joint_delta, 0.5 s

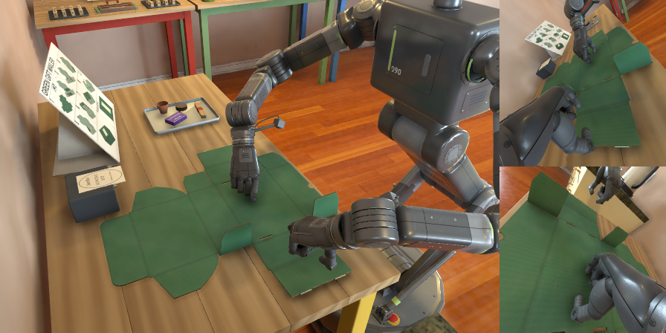R joints 55 33 -66 87 75 -55 -27, 496 -73 779, 0 0 -100, 36 93 0, 30, tips 16 16 107, 16 78 108, 6 44 75, -10 40 66, -21 39 60. L joints 41 40 -28 86 82 -78 -51, 507 227 840, 3 -8 -100, -33 94 -8, 27, tips 16 -18 106, 16 -77 108, 6 -43 74, -10 -40 66, -21 -39 60. Torso joints 276. Base. Camera 855 658 1463, -35 -73 -59, -90 44 -1

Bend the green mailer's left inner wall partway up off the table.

R494499498493501505492502t499499500i499501501m500499500l500499500 L463488500438499538422502t500501501i500500500m500500499r500500500l500500500 B500500500
